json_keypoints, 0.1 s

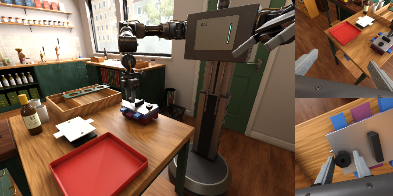R 563 -256 93, 0 0 -100, 12 99 0, 41. L 533 231 361, 64 -50 -58, -72 -66 -22, 110. Camera 1011 280 382, -68 -62 -38, -67 74 -2
{"right": {"points": [563.1, -256.0, 212.7, 559.5, -286.2, 92.7, 566.7, -226.1, 92.7]}, "left": {"points": [456.7, 291.6, 430.8, 486.1, 188.2, 346.7, 579.8, 273.9, 374.7]}}

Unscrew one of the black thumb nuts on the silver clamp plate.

{"right": {"points": [562.4, -256.1, 212.7, 558.9, -286.3, 92.7, 566.2, -226.2, 92.7]}, "left": {"points": [456.1, 291.5, 430.5, 485.7, 188.2, 346.3, 579.3, 274.0, 374.3]}}
